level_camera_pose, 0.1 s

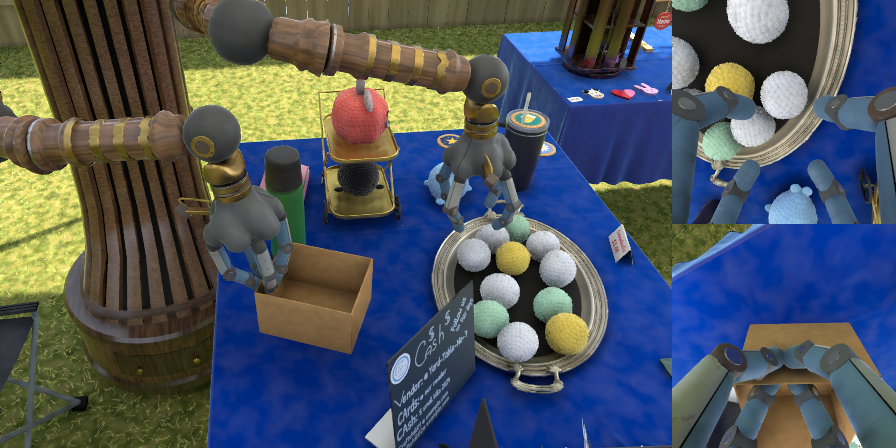R -123 695 700, 20 98 -6, 88 -15 46, 5, tips 0 -12 179, 12 0 178, -1 13 179, -13 1 179. L 278 712 908, 9 100 -4, -71 4 -70, 83, tips 0 52 178, 50 0 179, 0 -51 178, -51 0 178. Camera 844, 0 63 77, 100 0 0
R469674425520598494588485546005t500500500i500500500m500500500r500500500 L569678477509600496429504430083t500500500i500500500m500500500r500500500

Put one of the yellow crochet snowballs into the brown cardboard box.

R467673422520598497579485559000t500508496i489502494m501487493r512497493 L574676465518598491431507428075t500497500i496500500m500504500r504500500
